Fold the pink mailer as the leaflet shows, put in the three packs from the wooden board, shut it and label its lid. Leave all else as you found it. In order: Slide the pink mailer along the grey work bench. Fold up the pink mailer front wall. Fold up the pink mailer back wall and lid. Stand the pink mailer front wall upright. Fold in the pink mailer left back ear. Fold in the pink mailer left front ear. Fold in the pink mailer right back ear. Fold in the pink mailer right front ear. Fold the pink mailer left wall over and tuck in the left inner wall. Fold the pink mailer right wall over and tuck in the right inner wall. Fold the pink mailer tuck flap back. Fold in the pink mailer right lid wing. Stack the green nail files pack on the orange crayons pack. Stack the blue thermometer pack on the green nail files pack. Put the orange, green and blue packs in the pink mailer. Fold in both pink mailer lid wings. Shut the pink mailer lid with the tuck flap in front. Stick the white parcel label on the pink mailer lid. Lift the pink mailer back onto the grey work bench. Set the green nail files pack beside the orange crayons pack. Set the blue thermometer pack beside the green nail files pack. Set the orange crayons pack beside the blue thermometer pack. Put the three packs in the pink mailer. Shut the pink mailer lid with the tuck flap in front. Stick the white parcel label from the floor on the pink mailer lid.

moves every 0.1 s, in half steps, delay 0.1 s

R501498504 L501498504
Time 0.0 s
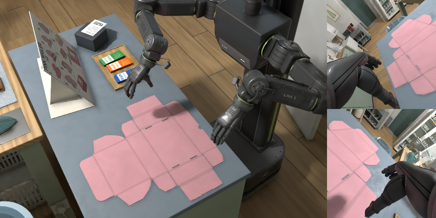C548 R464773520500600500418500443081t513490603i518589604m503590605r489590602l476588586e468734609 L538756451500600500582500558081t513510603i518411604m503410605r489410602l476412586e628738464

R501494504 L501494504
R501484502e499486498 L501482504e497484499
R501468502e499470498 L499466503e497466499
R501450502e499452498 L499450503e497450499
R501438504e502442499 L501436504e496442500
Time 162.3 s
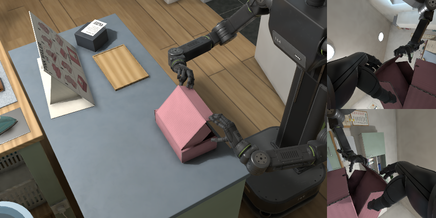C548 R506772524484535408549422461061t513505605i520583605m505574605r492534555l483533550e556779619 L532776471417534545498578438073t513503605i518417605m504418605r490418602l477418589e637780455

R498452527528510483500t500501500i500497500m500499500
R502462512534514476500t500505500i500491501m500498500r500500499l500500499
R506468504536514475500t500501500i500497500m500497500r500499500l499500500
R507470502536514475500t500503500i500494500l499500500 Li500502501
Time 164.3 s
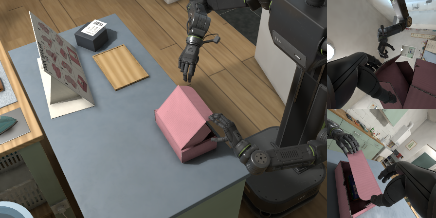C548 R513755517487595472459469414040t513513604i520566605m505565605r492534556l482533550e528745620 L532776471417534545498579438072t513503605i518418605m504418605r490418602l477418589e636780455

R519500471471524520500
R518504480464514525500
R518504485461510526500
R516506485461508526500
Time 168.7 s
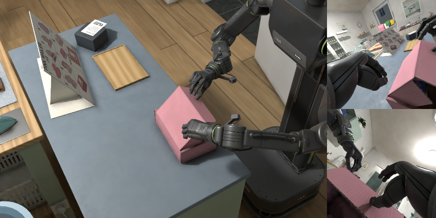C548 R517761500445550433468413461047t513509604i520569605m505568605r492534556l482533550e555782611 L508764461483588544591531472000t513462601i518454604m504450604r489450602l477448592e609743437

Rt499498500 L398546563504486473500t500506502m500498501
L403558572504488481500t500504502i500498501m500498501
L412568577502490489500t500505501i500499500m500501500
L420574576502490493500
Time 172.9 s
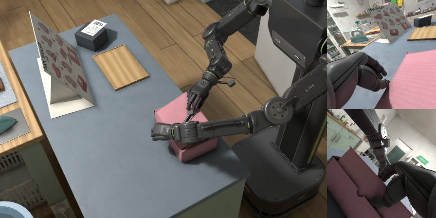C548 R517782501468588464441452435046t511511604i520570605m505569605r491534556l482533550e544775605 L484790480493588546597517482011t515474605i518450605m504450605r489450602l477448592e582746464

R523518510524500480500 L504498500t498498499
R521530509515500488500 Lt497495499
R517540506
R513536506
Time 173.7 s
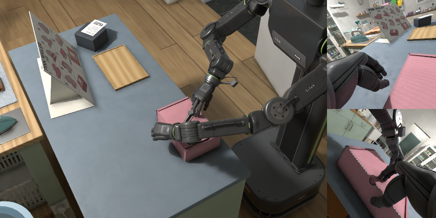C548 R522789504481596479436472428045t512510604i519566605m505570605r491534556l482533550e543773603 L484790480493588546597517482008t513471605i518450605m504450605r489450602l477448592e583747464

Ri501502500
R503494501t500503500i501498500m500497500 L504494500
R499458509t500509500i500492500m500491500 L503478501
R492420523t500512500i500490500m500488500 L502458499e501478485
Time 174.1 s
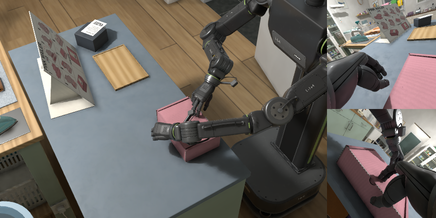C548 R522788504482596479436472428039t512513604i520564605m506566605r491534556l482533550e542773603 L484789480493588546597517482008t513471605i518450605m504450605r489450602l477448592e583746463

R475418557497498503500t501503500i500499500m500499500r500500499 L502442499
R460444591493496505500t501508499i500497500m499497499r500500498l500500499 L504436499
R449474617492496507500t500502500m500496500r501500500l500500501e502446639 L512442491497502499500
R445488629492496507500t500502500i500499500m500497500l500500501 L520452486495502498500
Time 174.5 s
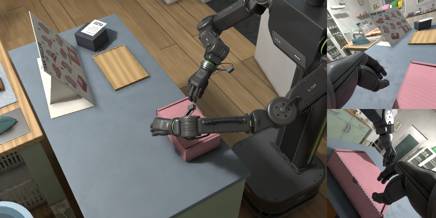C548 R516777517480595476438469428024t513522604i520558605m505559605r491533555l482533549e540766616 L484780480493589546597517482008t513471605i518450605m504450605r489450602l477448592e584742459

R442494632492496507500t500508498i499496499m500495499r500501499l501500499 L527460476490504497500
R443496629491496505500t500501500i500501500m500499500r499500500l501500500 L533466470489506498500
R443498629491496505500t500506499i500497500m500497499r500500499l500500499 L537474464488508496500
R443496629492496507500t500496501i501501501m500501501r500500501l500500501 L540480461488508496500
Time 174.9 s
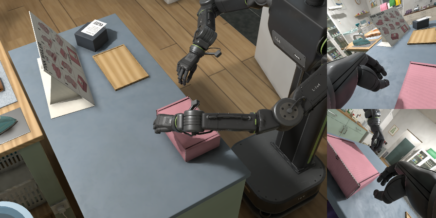C548 R506776539477593471441463428019t513525604i520557605m505556605r491534555l482533550e546751642 L489774475495591540597514478008t513471605i518450605m504450605r489450602l477448592e587739453

R443496629492496507500t500501500m500499500 L542488460485508495500
R443496629492496507500t500496501i500500501m500501501 L544492459485508495500
R443496629492496507500 L545496457485508495500
R440496628490496508500i500499500 L545498457485508495500
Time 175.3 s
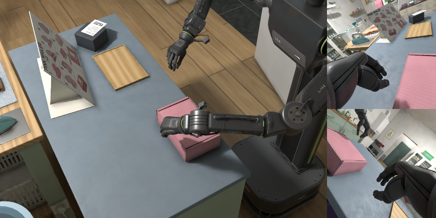C548 R496776561474590466444457429021t513523604i520557606m505556605r492534556l482533550e553729657 L496773468499595532596510473008t513471605i518450605m504450605r489450602l477448592e592738447

R442496628491494505500 L546500454483508496500
R447498630491494505500e526434518 L545500457483508496500
R449496634491496505500e527462515 L545500457483508496500e528484472
R449496634492496507500 L546498458483508496500
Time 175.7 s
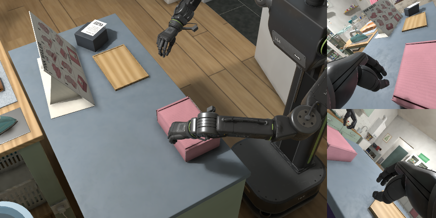C548 R485775583471587460448451430022t513522604i520556606m505557605r492534556l482533550e558714661 L503773460503597523595505468008t513471605i518450605m504450605r489450602l477448592e598736442

R448498632492496507500 L547498456485508495500
R445500629494496507500 L547500456485508495500
R445500629491496505500 L545500455485508495500
R446498622491496505500 L544500459485508495500
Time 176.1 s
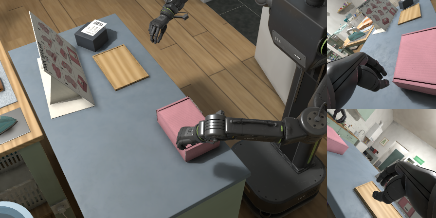C548 R475775605469584455452445431022t513522604i520556606m505557605r492534556l482533550e559714662 L511773452506599514593499463008t513471605i518450605m504450605r489450602l477448592e603734437

R464498585495498504500 L531498471489506498500
R482498543
hold
hold
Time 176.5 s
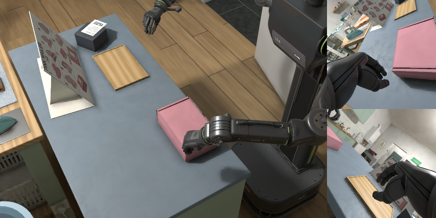C548 R470775616469582452454443432022t513522604i520556606m505557605r492534556l482533550e557717661 L514773448507599508592496461008t513471605i518450605m504450605r489450602l477448592e606734436

R502498499 L504500499
hold
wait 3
R505496496 L505498496
hold
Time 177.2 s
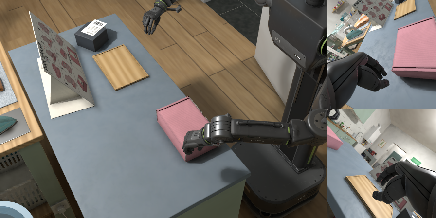C548 R470775616468582453454443432022t513522604i520556606m505557605r492534556l482533550e557717661 L514773448507599508592496461008t513471605i518450605m504450605r489450602l477448592e606734435

hold
hold
hold
B500498500
B502491501
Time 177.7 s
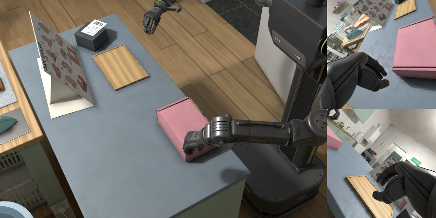C548 R470775616468582453454443432022t513522604i520556606m505557605r492534556l482533550e557717661 L515773448507599508592496461008t513471605i518450605m504450605r489450602l477448592e606734436

B504482501
B506472502
B508464502
B509456503
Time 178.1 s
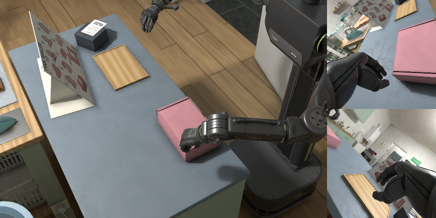C548 R466774620468582453454443432022t513522604i520556606m505557605r492534556l482533550e552717666 L511773452507599509592497461008t513471605i518450605m504450605r489450602l477448592e602734441

B510450504
L503498503 B512444504
B513441504
L501500502 B513439504
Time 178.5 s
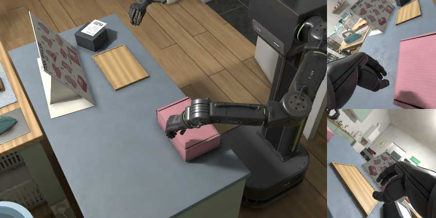C548 R451774636469582452455443431022t513522604i520556606m505557605r492534556l482533550e537717682 L498773469507599509593497462008t513471605i518450605m504450605r489450602l477448592e589734458

B513439504
B512440504
B512443504
B511447504
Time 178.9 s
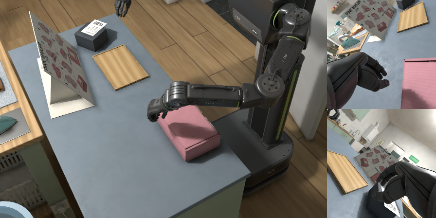C548 R430775657470582452456443431022t513522604i520556606m505557605r492534556l482533550e514717707 L479773491507599508593496464008t513471605i518450605m504450605r489450602l477448592e570734483

B510453504
B508460503
B507468502
B505477501
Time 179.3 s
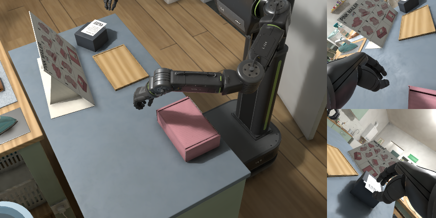C548 R417775671470582451456443430022t513522604i520556606m505557605r492534556l482533550e501716720 L467773505507599508593496465008t513471605i518450605m504450605r489450602l477448592e559734496

B503486501
hold
hold
hold
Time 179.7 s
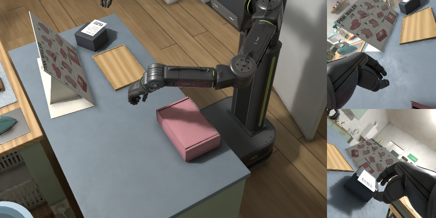C548 R413775674470582451457443430022t513522604i520556606m505557605r492534556l482533550e499716722 L464773508507599509594496465008t513471605i518450605m504450605r489450602l477448592e557734499

hold
hold
hold
hold
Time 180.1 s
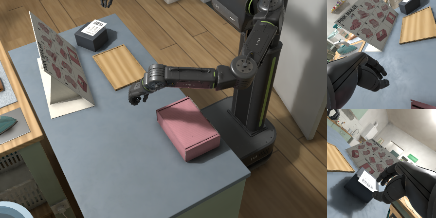C548 R414775674470582451457443430022t513522604i520556606m505557605r492534556l482533550e499717722 L465773508507599509594496465008t513471605i518450605m504450605r489450602l477448592e557734499

hold
R500512489487500510500
R495528481472500517500
R490542474462500523500
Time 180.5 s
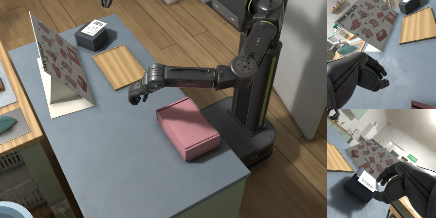C548 R413776673468580448458439432022t513522604i520556606m505557605r492534556l482533550e497720721 L465773508507599509594497465008t513471605i518450605m504450605r489450602l477448592e557734499

R487546471459500527500
R488548468459500527500
R487544466461500526500
R485532461472500517500
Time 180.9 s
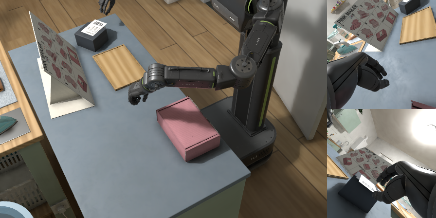C548 R411782668460563433468422447022t513522604i520556606m505557605r492534556l482533550e494731718 L465773508507599509594496465008t513471605i518450605m504450605r489450602l477448592e557734499

R482520460485500510500
R480508459
R482502464
R488500475
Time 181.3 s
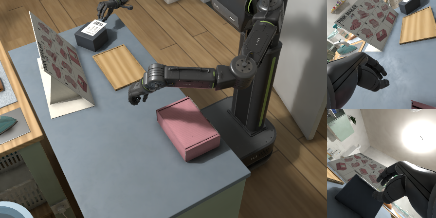C548 R407786662455550426474413457022t513522604i520556606m505557605r492534556l482533550e491743711 L465773508507599509594496465008t513471605i518450605m504450605r489450602l477448592e557734499

hold
hold
hold
hold
Rt500505500i500494500m500495500
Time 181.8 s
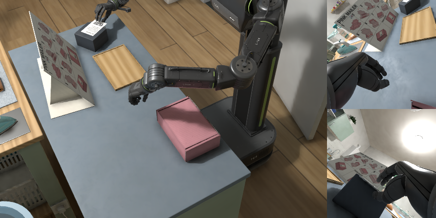C548 R405787658455550426474413457022t513522604i520556606m505557605r492534556l482533550e489744709 L465773508507599509594496465008t513471605i518450605m504450605r489450602l477448592e557734499

hold
Rt500505500i500494500m500494500
Rt500504500i500494500m500494500
Rt500504500i500494500m500494500
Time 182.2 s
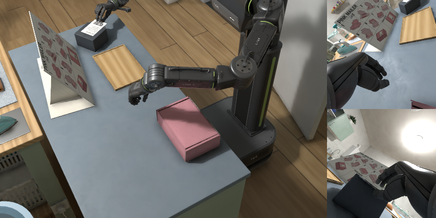C548 R405787658455550426474414457009t513528604i520549606m505550606r492534556l482533550e489744709 L465773508507599509594496465008t513471605i518450605m504450605r489450602l477448592e557734499

Rt500504500i500493500m500494500
Rt500504500m500494500
Rt500505500
R504492500t500502499i499496499m500499499
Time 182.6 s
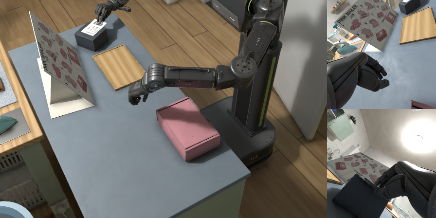C548 R405787659455550426474413457001t513531605i521544606m506544606r492534556l482533550e490744709 L465773508507599509594496465008t513471605i518450605m504450605r489450602l477448592e557734499

R505482502t500507497i498495498m499497497r500500499l500500499
R507468506t501508497i498494498m499496497r500500497l500500498
R511452511t501508497l501500498
R512438515m500497499l501500498
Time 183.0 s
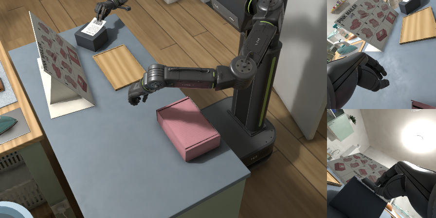C548 R406783659455550426474414457000t513533604i520542606m505543605r492534553l482533549e490741712 L465773508507599509594496465008t513471605i518450605m504450605r489450602l477448592e557734499

R511428513r500500498l501500498
R512422508m500497499r500500498l500500498
R513420506r500500498l500500498
R521428483498504501500
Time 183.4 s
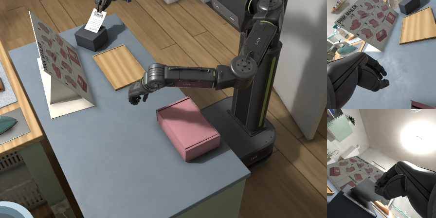C548 R407770661455550426474414457000t513532604i520541605m505543605r492534551l482533546e493731717 L465773508507599509594496465008t513471605i518450605m504450605r489450602l477448592e557734499

R536444449498508501500r500501498l500501498
R550464414498510501500
R558482390500512500500
R561492380500512500500
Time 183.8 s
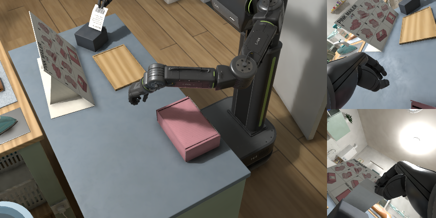C548 R413763650450550429472413459000t513532604i520541605m505543605r492535549l482534544e496724720 L465773508507599509594496465008t513471605i518450605m504450605r489450602l477448592e557734499

R561496375500512500500r500501499l500501499
R561498375500512500500
R563498375500512500500
R563498375502514499500
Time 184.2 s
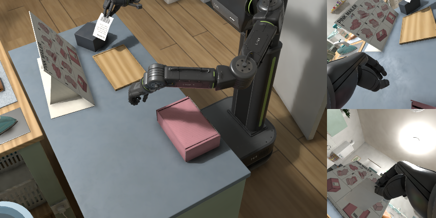C548 R421763631446550432469413461000t513532604i520541605m505543605r492535548l482535544e495726720 L465773508507599509594496465008t513471605i518450605m504450605r489450602l477448592e557734499

R563498375502514499500e475572463
R561498375502514499500e470582450
R561498375500512500500e464586435
R559498376500514500500
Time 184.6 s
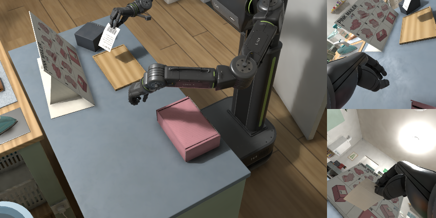C548 R432763607440550438465413465000t513532604i520541605m505543605r492535548l482535544e490741711 L465773508507599509594496465008t513471605i518450605m504450605r489450602l477448592e557734499

R559498376502514499500
R561500375503514501500
R561500375503514501500
R561498375500514500500
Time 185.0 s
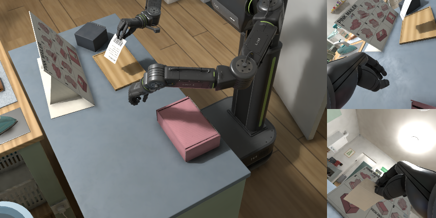C548 R442763586435550443462413467000t513532604i520541605m505543605r492535548l482535544e484757694 L465773508507599509594496465008t513471605i518450605m504450605r489450602l477448592e557734499

R560498374500514500500
R561498375500512500500
R561498375500512500500
R559496376500514500500t500507498i500498499
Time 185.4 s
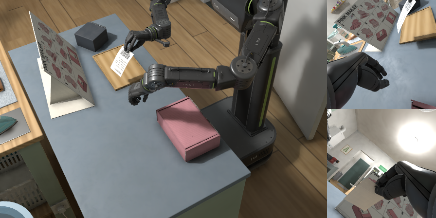C548 R451763565430550449460413471000t513532604i520541605m505543605r492535548l482535544e483769670 L465773507507599509594496465008t513471605i518450605m504450605r489450602l477448592e557734499

R559496376500514500500e547552344
R559496376500514500500e573554345
R560498378500514500500e581540348
R550498401500512500500
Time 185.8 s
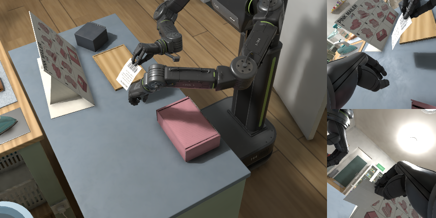C548 R459763546427550454457413474000t512532604i520540605m505543605r492535548l482535544e489776650 L465773507507599509594496465008t513471605i518450605m504450605r489450602l477448592e557734499

R533498440
hold
hold
hold
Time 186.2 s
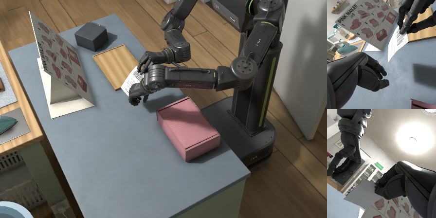C548 R464763535425550457456413475000t512532604i520540605m505543605r492535548l482535544e497778634 L465773507507599509594497465008t513471605i518450605m504450605r489450602l477448592e557734499

hold
hold
Rt501509497i500501500
R500500504
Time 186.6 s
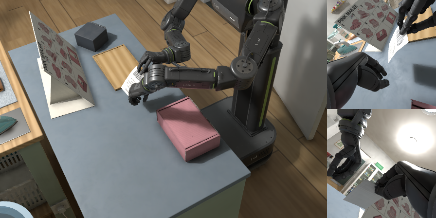C548 R464763535425550457457413475000t512532604i520540605m505543605r492535548l482535544e497778634 L465773507507599509594497465008t513471605i518450605m504450605r489450602l477448592e557734499

R498500507
hold
R498498505
hold
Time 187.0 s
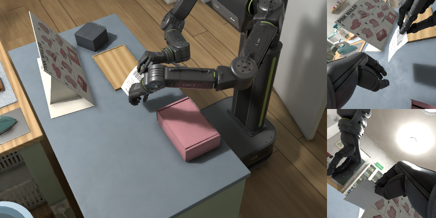C548 R464763536425550457457413475000t512532604i520541605m505543605r492535548l482535544e497778634 L465773507507599509594497465008t513471605i518450605m504450605r489450602l477448592e557734499

hold
hold
B499502500
B497509499
B493520499
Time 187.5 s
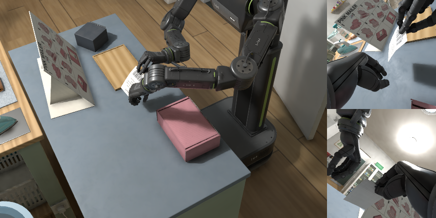C548 R464763535425550457456413475000t512532604i520541605m505543605r492535548l482535544e498778633 L465773507507599509593496465008t513471605i518450605m504450605r489450602l477448592e558734498

B488531498
R510498494 B484541498
B481550497
B479555497
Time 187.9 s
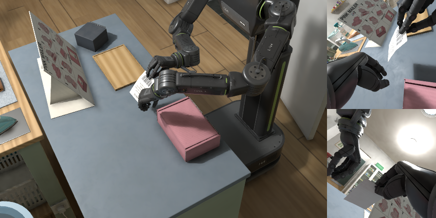C548 R478763524424550458456413476000t512532604i520541605m505543605r492535548l482535544e512778622 L479773496507599509593496464008t513471605i518450605m504450605r489450602l477448592e571734486

B477558497
B477558497
B479556497
B481551497
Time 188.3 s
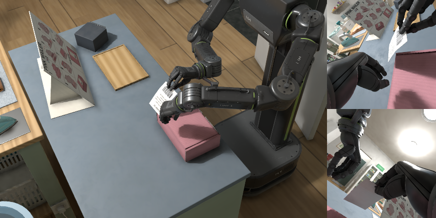C548 R499763508424550459456413476000t512532604i520541605m505543605r492535548l482535544e533778606 L499773479507599509593497463008t513471605i518450605m504450605r489450602l477448592e591734469

B483544497
B487535498
B491524499
B495512500
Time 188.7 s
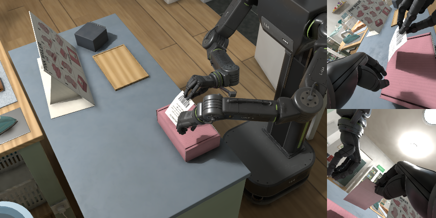C548 R511763497424550459456413476000t512532604i520541605m505543605r492535548l482535544e546778596 L511773469507599509593497463008t513471605i518450605m504450605r489450602l477448592e602734459

hold
hold
hold
hold
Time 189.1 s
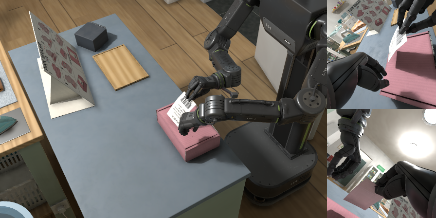C548 R511763498424550459456413476000t512532604i520541605m505543605r492535548l482535544e547778595 L511773469507599508593496463008t513471605i518450605m504450605r489450602l477448592e603734458

hold
hold
hold
hold
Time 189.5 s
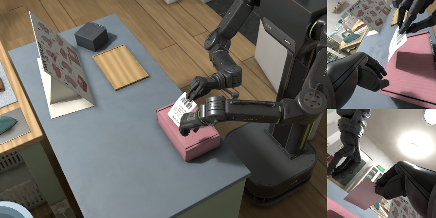C548 R511763497424550459456413476000t512533604i520541605m505543605r492535548l482535544e547778595 L512773469507599509593497463008t513471605i518450605m504450605r489450602l477448592e603734458

hold
hold
R501500502
R498510501495506498500
